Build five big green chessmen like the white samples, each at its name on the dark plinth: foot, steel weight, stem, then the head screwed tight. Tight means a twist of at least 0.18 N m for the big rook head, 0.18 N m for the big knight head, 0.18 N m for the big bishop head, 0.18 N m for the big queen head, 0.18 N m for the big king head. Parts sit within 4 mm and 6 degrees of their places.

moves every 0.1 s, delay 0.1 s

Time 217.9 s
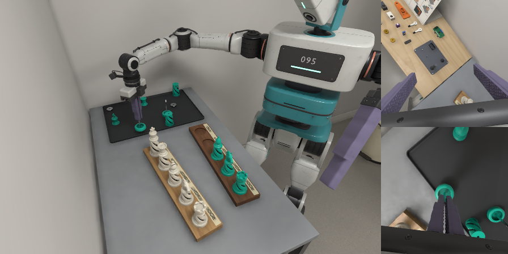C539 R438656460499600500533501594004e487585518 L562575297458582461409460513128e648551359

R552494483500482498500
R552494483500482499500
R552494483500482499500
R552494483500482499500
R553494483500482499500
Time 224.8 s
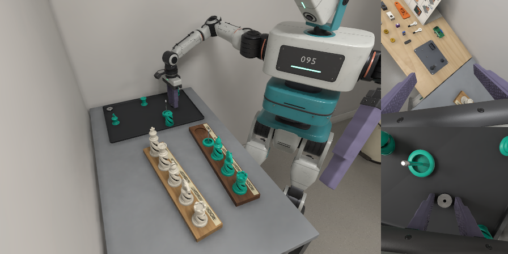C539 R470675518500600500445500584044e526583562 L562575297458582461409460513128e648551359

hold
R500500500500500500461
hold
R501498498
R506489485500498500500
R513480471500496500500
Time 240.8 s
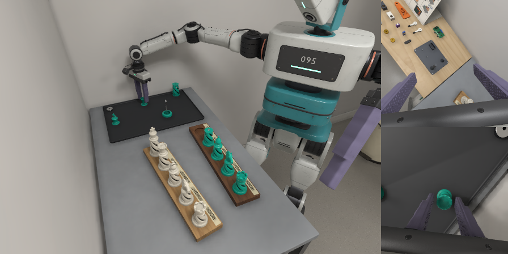C539 R428670524500600500425500566046e499584540 L562575297458582461409460513128e648552359

R500500500500500500460
R500500500500500500460
R500500500500500500460
R500500500500500500467
R500497500
R500481499
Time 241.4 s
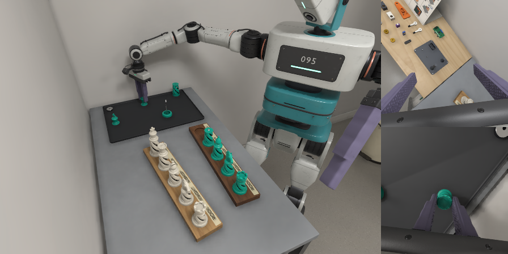C539 R428670524500600500425500566032e499584540 L562575297458582461409460513128e648552359

R501464498
R506458495e508500508
R512461489500497500500e508501509
R516473484500481500500e508502509
R520485479500464499500
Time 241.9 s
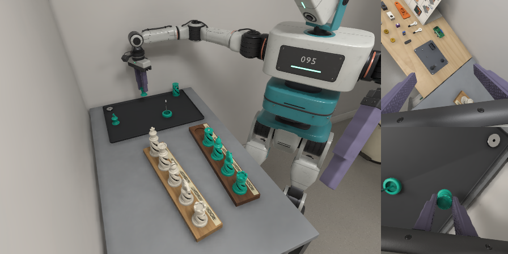C539 R431653521499600500424500565032e502584545 L562575297458582461409460513128e648552359

R526491473500456499500
R533492467500454499500
R536491464500454500500
R536491463500454499500e506503503
R535492463500453499500e501504501
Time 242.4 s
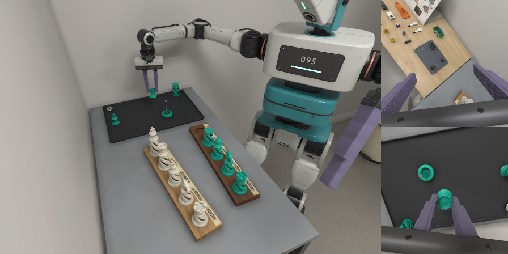C539 R446646506499600501400499491032e507584550 L562575297458582461409460513128e648552359

R535492463499453499500
R535491463499454499500
R536491463500454499500
R536492463500453499500
R535492463500453499500
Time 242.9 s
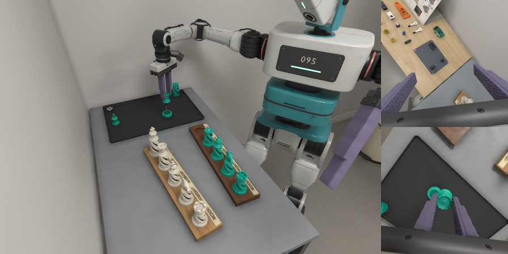C539 R468641484499600500453500412032e506584549 L562575297458582461409460513128e648552359

R535491463500454499500
R535491464500454499500
R535491464500454499500
R535491464500454499500
R535492464500454499500
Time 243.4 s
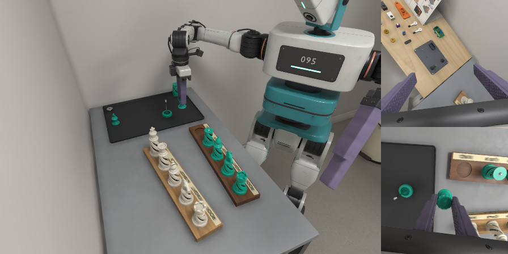C539 R486636466499600500532501405032e497583538 L562575297458582461409460513128e648552359

R535492463499454499500
R535491463499454499500e480493460 Le501500500
R534491465500453499500e483489458
R527493472500453500500e487493463
R521499479500457499500e492496472
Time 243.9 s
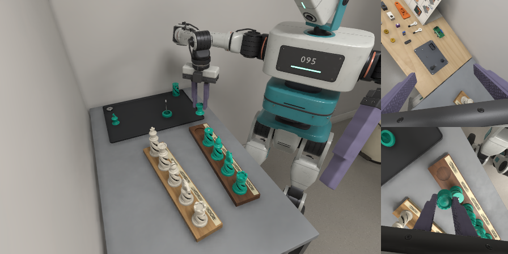C539 R507631445499600501597501475032e487580517 L562575297458582461409460513128e648552359

R518510482499474499500e495500477
R516520483e496504481
R509526490
R503526497500500500500
R501516500
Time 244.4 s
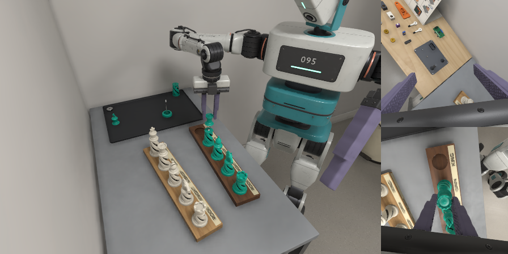C539 R515640437500600500600500507032e484580504 L562575297458582461409460513128e648552359

R500505500
hold
hold
R499505500500490500500
R499510499500481500500
R499511499500486500500
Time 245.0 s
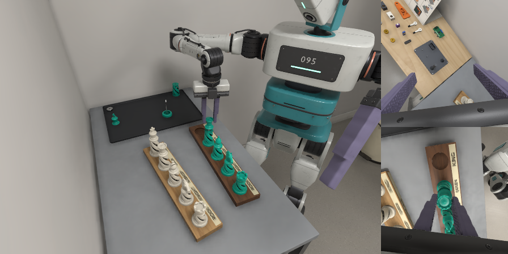C539 R515644437500600500599500513032e484582505 L562575297458582461409460513128e648552359

R500508500499497500500
R500505500499511500500
R500504500500525500500
R500504500500540500500
R500504500500553499500e499499501
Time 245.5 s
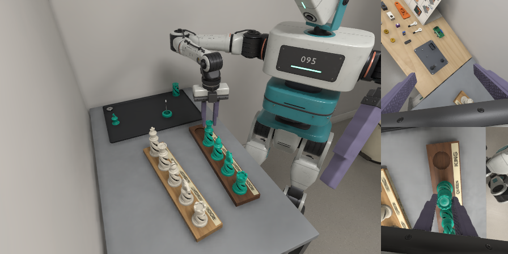C539 R515647437500600500600500507032e484583505 L562575297458582461409460513128e648552359

R500504500500558499500e500499501
R500504500500559499500e500500500
R500504500500560500500
R500504500500560500500
R500504500499559500500
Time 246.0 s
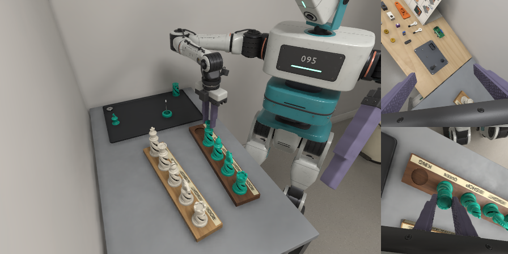C539 R515647437499600500555501416032e484583505 L562575297458582461409460513128e648551359

R500504500499559499500e500499502
R499504500499560499500e500499502
R499504499499560500500e500500501
R499504499500559500500e499501501
R499504500500559500500e500501501
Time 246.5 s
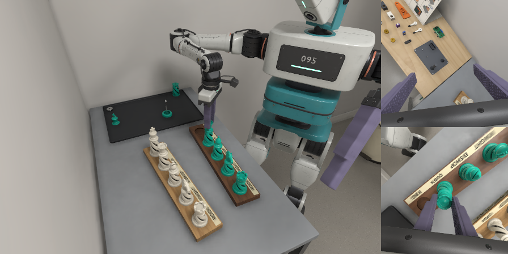C539 R515647437500600501448500414032e484583505 L562575297458582461409460513128e648551359

R499504500499560501500e500501502
R499504500500560501500e500501501
R499504500500559500500
R499504500500559500500
R499504500500560500500e500499500
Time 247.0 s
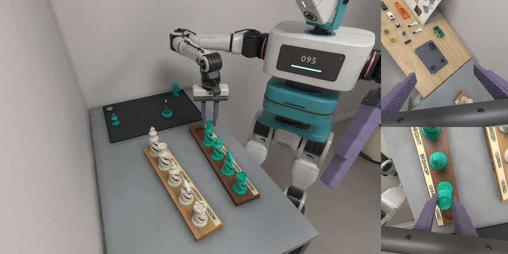C539 R515647436501600500400501509032e484583505 L562575297458582461409460513128e648551359

R499504501500560500500e500499500
R499504501500559500500e500500500
R499504501501559500500e500501499
R499504501501559500500e500501499
R500504501500560500500
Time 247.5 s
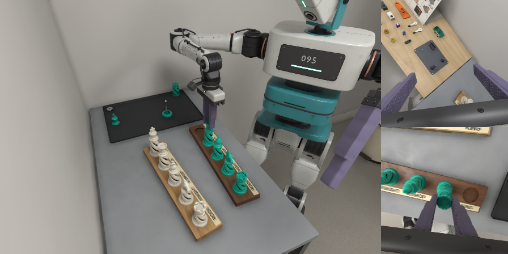C539 R515647436500600500465500594032e484583505 L562575297458582461409460513128e648551358

R500504501500560500500
R500504501500557499500
R500502500500546499500e500497500 Le500500501
R500500500500533500500
R500500500500518500500
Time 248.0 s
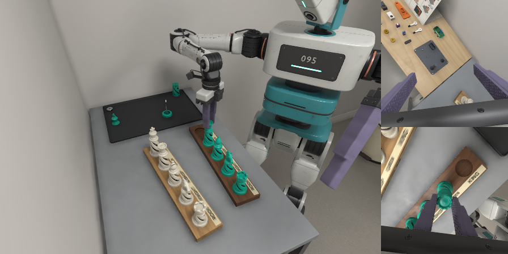C539 R515647436500600499562501578032e484583505 L562575297458582461409460513128e648551359

hold
R500500501
hold
R500500501501500499500
hold
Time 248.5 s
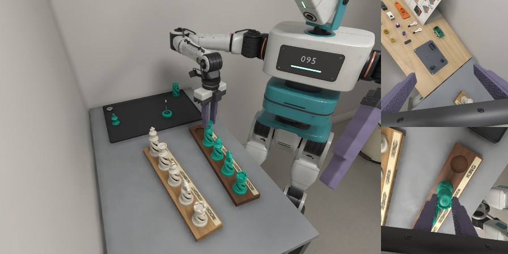C539 R514647436500600499574501567032e484582506 L562575297458582461409460513128e648551359

R500500500500500500515
R500500500500500500510
hold
hold
hold
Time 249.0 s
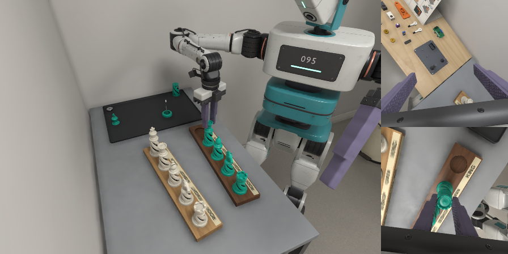C539 R514647437500600500574500567033e484582506 L562575297458582461409460513128e648551359

hold
R500506500500487500500
R500516500500463500500
R501517500500447500500
R501509499500442501500
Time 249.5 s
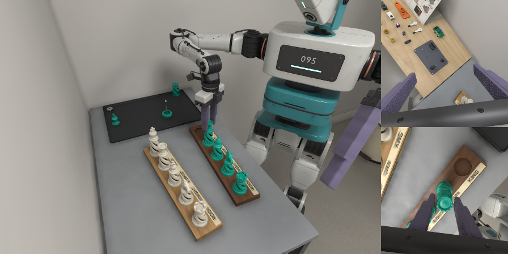C539 R514650437500600500554500584042e484584505 L562575297458582461409460513128e648551359

R500502499500442501500e499499499
R500500500500442500500
R500500500500442500500
R500500501500442500500
R500499500500442500500e499498500
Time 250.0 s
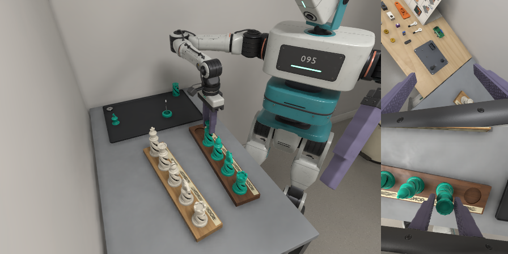C539 R515653436500600500449500586042e484584505 L562575297458582461409460513128e648551359

R500500500500442500500
R500500500500442500500
R500500500500442500500
R500500500500442501500e499498499
R499500500500442501500
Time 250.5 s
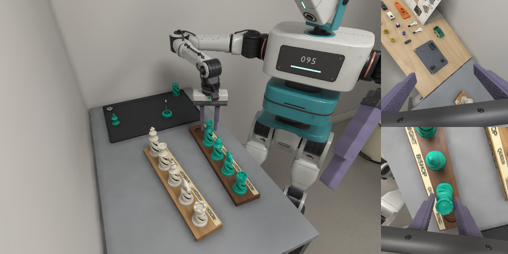C539 R515653437501600500400501492042e484584505 L562575297458582461409460513128e648551359

R500500500500441500500
R500500500500441500500
R500500500500442500500
R500500500500442500500e499498500
R500500500500442500500
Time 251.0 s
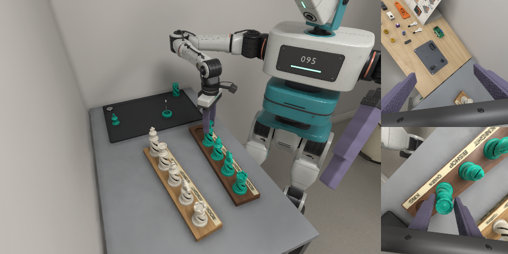C539 R515653437500600500464500407042e484585505 L562575297458582461409460513128e648551359

R500500500500442500500
R500500500500442500500
R500500500499442500500e500498501
R500500500499442500500
R499500500500442500500
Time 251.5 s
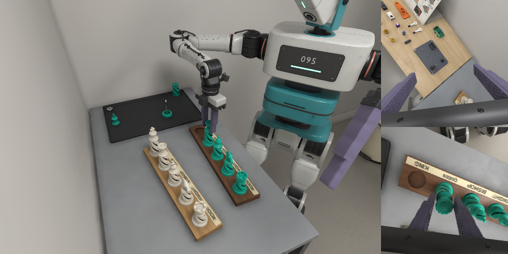C539 R515653436500600500568500426042e484584505 L562575297458582461409460513128e648551359

R500500500500442500500
R500500500500442500500
R500500500500455500500e500497500 Le499500500
R500500500500479500500
R500500500500495500500
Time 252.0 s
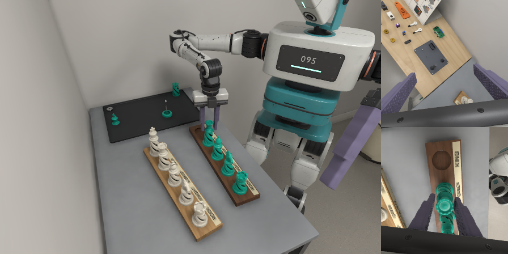C539 R515653437500600500598500520042e484584505 L562575297458582461409460513128e648551359

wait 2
R500500500500500500460
R500500500500500500460
R500500500500500500460
hold
R500500500500500500464
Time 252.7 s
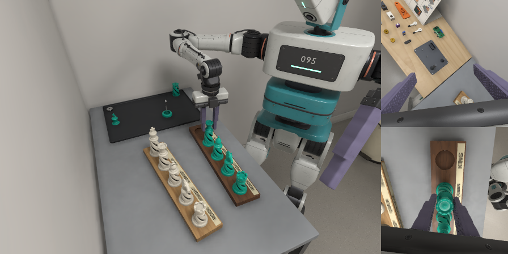C539 R515653437500600500597500525033e484583505 L562575297458582461409460513128e648551359

hold
R500502500500507500500
R500504500500518500500
R500505500500532500500
R500505500500547500500
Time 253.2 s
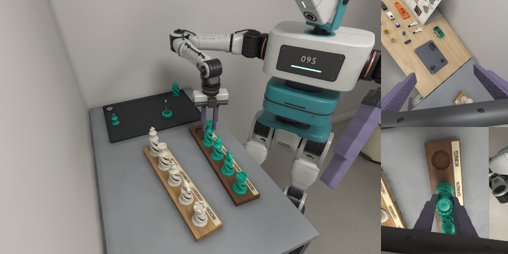C539 R515653437500600500600500506032e484584505 L562575297458582461409460513128e648551359

R500505500500556499500
R500505500500559499500
R500505500500559500500e499500502
R500505500499559500500e500498502
R500505500499559500500e500499502
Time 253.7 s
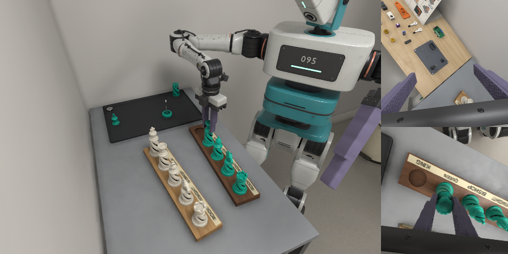C539 R515653437500600500554501416032e484584505 L562575297458582461409460513128e648551359

R500505500500559499500
R500505500500559499500
R500505500499560500500
R500505500499560500500
R500505500500559500500
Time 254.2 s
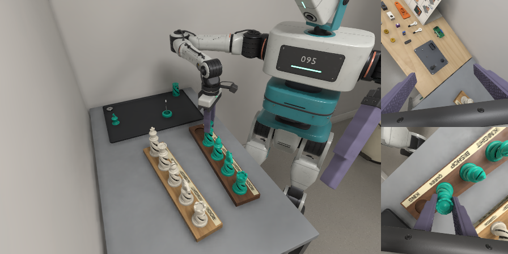C539 R515653437500600500448500415032e484584505 L562575297458582461409460513128e648551359

R499505500500559500500e500500499
R499505500500559500500e500498501
R499505500500559500500
R500505500500559500500
R500505500500560500500
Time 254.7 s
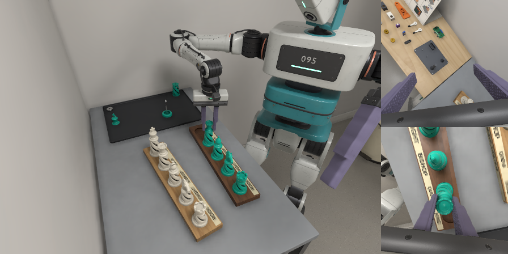C539 R515653436500600500400500498032e484584505 L562575297458582461409460513128e648551359

R500505500500560500500
R500505501500559500500e500500499
R500505501500559499500e500497501
R500505501500559499500
R500505500500559499500
